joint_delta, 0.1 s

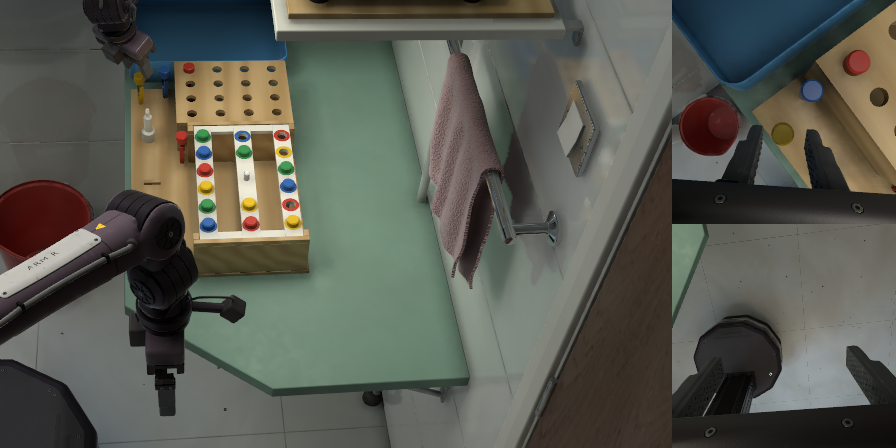R joints 140 61 -133 117 -82 20 138, 419 -308 1063, 0 0 -100, 0 -100 0, 110. L joints 65 97 -95 109 -49 -23 147, 358 532 853, 22 26 -94, 76 -65 0, 37. Torso joints 759. Base. Camera 446 -1114 2317, 14 64 -76, 99 -10 9

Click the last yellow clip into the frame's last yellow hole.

R500499500499500500500500 L490489492489518498497500 B500500500
